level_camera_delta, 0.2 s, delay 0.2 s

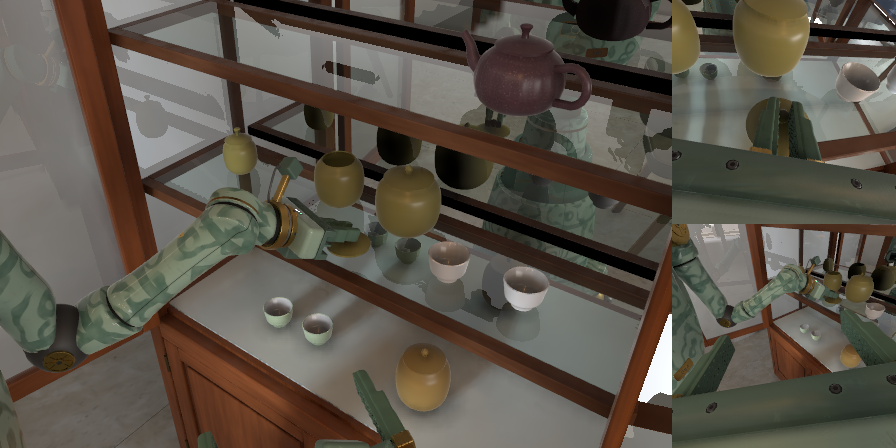R -43 380 304, -29 16 94, 93 -17 32, 110. L 5 565 810, 74 44 50, 56 0 -83, 11. Camera 632, -1 56 83, 100 2 0

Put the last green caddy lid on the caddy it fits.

R500500500 L448479583500500500489
